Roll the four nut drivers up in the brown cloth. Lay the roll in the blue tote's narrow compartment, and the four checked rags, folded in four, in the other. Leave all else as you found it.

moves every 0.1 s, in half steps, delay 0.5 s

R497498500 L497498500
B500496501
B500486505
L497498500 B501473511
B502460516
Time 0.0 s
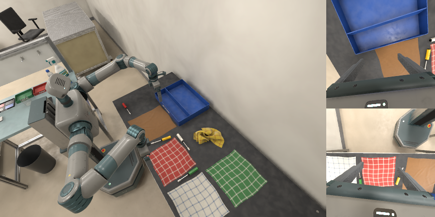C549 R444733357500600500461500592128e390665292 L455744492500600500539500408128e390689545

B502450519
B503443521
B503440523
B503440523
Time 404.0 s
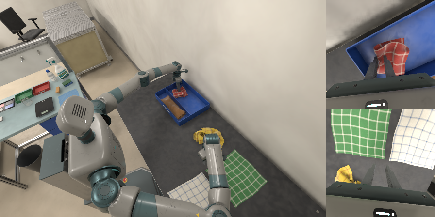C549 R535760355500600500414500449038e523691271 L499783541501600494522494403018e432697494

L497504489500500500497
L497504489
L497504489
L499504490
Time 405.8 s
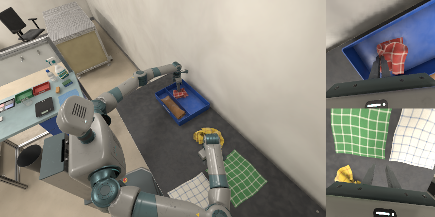C549 R535760355500600500414499449038e523691271 L499782539501600494522494403005e429696496

L502442482504488501500
L504438479504486501500
L504434479504484501500
L500434480501484501500
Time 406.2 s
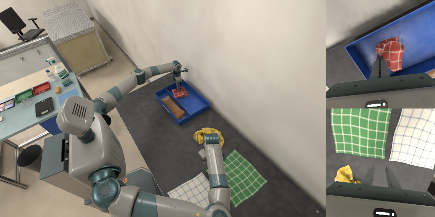C549 R535760355500600500414499449038e523691271 L499777538501600496525496403003e425694498

L499434484501482501500
L496434490500482500500e501468504
L494432494500480500500
L494434494500480500500
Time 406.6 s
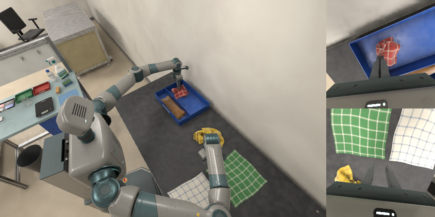C549 R535760355500600500414499449038e523691271 L500767535500600500533499406003e422689501

L494444494500482500500
L496456493500486500500
L496472496
hold
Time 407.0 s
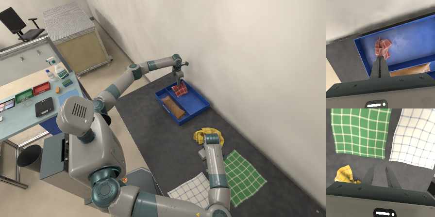C549 R535760355500600500414499449038e523691271 L500756533500600500543500410003e420684502

hold
hold
hold
hold
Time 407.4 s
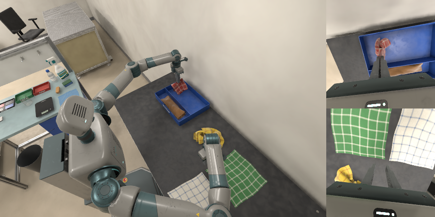C549 R535760355500600500414499449038e523691271 L499748533500600500551500414003e418680503

hold
L499498499
L500498500
hold
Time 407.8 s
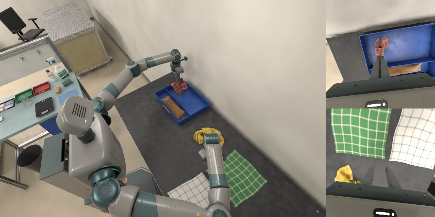C549 R535760355500600500414499449038e523691271 L499748533500600500551500414003e418680503

hold
hold
hold
L503492486
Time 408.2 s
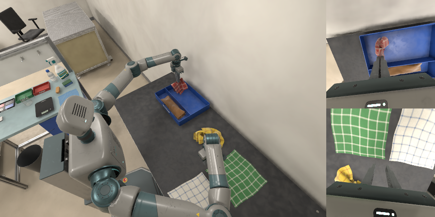C549 R535760355500600500414499449038e523691271 L499748533500600500551500414003e419680503

L510486473
L523480455
L532478441
L538480430
L539484426
L538490430e538494482
